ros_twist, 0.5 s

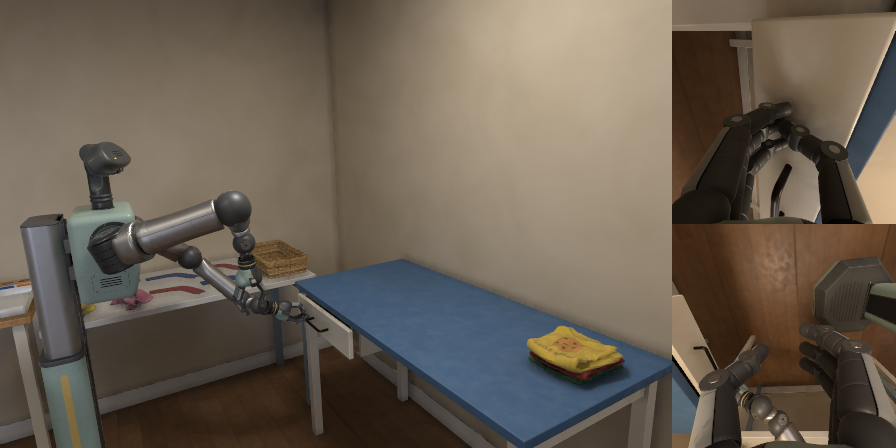R 470 -121 971, 4 2 -100, -100 1 -4, 35, tips 0 -27 145, 23 26 147, 0 25 147, -23 25 147. L 796 217 739, 91 2 -41, 41 0 91, 0, tips 0 3 142, 23 0 144, 0 -9 148, -23 2 144. Base. Camera 93 -1565 1559, 44 88 -21, 89 -45 -5

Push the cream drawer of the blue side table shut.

right_twist: {linear: {x: 0.001, y: 0.000, z: 0.000}, angular: {x: 0.00, y: 0.00, z: 0.00}}
right_gripper: {position: 0.035}
right_thumb: {thumb_x: 0.000, thumb_y: 0.000, thumb_z: 0.000}
right_index: {index_x: 0.000, index_y: 0.000, index_z: 0.000}
right_middle: {middle_x: 0.000, middle_y: 0.000, middle_z: 0.000}
right_ring: {ring_x: 0.000, ring_y: 0.000, ring_z: 0.000}
left_twist: {linear: {x: 0.031, y: 0.000, z: -0.001}, angular: {x: -0.01, y: -0.02, z: 0.00}}
left_gripper: {position: 0.000}
left_thumb: {thumb_x: 0.000, thumb_y: -0.025, thumb_z: -0.015}
left_index: {index_x: 0.000, index_y: 0.014, index_z: -0.006}
left_middle: {middle_x: 0.000, middle_y: 0.015, middle_z: -0.008}
left_ring: {ring_x: 0.000, ring_y: 0.013, ring_z: -0.006}
cmd_vel: {linear: {x: 0.000, y: 0.000}, angular: {z: 0.000}}
